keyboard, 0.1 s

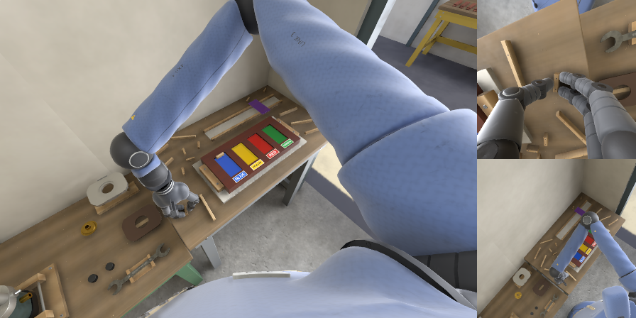R -200 720 305, 11 99 4, -94 11 -31, 8, tips 0 -16 177, 15 14 178, -15 14 178. Base. Head -13 53. Camera 742, 0 80 60, 100 0 0

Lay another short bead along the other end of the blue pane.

> x8 thumb 0 3 -2 index 0 -3 -1 middle 0 -2 -1
